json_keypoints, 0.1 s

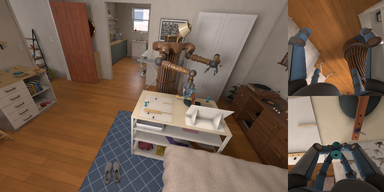R 726 -249 1043, 0 0 -100, 99 11 0, 18, tips 0 -18 179, 19 1 178, 0 20 179, -19 0 179. L 251 664 1079, 0 0 -100, 95 -31 0, 195, tips 0 110 179, 110 0 179, 0 -110 179, -110 0 179. Base. Camera 1699 -1247 1790, -78 34 -53, 37 93 6
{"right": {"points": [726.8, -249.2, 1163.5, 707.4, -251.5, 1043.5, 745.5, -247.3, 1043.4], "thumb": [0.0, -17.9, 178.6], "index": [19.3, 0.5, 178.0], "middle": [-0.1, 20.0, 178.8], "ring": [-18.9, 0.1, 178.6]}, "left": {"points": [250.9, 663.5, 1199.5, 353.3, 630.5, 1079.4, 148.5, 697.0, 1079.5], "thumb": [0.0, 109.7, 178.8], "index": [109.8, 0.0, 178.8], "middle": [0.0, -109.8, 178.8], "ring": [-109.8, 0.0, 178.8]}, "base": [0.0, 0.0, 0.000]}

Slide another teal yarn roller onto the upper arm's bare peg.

{"right": {"points": [749.0, -203.4, 1174.8, 737.6, -204.6, 1054.8, 761.1, -202.0, 1054.9], "thumb": [0.0, -6.4, 172.7], "index": [2.6, 1.1, 168.3], "middle": [-1.4, 2.1, 168.9], "ring": [-1.7, -1.4, 168.5]}, "left": {"points": [250.9, 663.9, 1199.2, 353.3, 630.7, 1079.2, 148.5, 697.2, 1079.2]}}
